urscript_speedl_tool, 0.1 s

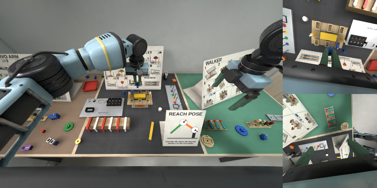R 330 287 244, 0 100 0, 1 0 -100, 110. L -22 369 401, 0 100 0, -100 0 3, 11. Base. Head 0 49. Camera 1308, 0 76 66, 100 0 0

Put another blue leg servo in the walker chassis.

speedl(in_tool([0.000, 0.000, 0.000, 0.00, 0.00, 0.00]), a=5) # right
rq_move(0) # right
speedl(in_tool([-0.003, -0.026, 0.112, -0.01, 0.01, -0.11]), a=5) # left
rq_move(255) # left
set_base([0.000, 0.000, 0.00])
set_head([0.00, 0.00])
